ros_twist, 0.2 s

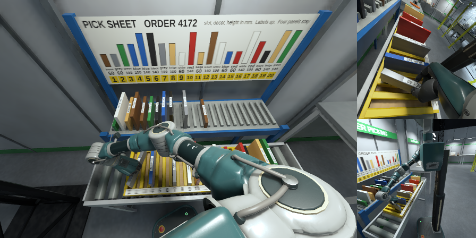R 427 68 868, 11 -11 -99, -70 -71 0, 3, tips 14 33 124, 16 59 125, 6 44 69, -10 40 61, -21 40 55. Base. Head -26 52. Camera 122 -33 1578, 55 -27 -79, -44 -90 0

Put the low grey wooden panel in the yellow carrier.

twist: {linear: {x: -0.005, y: -0.001, z: 0.027}, angular: {x: 0.07, y: 0.14, z: 0.63}}
gripper: {position: 0.000}
thumb: {thumb_x: 0.000, thumb_y: 0.000, thumb_z: 0.000}
index: {index_x: 0.000, index_y: 0.000, index_z: 0.000}
middle: {middle_x: 0.000, middle_y: 0.001, middle_z: -0.008}
ring: {ring_x: 0.000, ring_y: 0.000, ring_z: -0.012}
little: {little_x: 0.000, little_y: 0.000, little_z: 0.000}
cmd_vel: {linear: {x: 0.000, y: 0.000}, angular: {z: 0.00}}
head: {pan: 0.00, tilt: 0.00}
